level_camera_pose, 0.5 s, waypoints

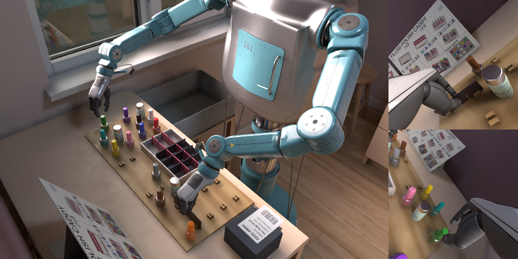R -340 816 1071, -3 100 -4, -47 -5 -88, 17, tips 15 24 125, 15 69 126, 7 43 74. L -12 878 666, -6 100 -6, 70 8 71, 0, tips 15 -38 124, 17 -53 126, 6 -44 74. Base. Camera 922, 1 64 76, 100 -1 0
R415704518497600496453495412017t500500500i500500500m500500500 L497720416494600494570508571000t500500500i500500500m500500500 B500500500

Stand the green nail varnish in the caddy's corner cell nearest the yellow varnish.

R415704518497600496453495412016i500499500 L497713416t501493497i501509497m500500495
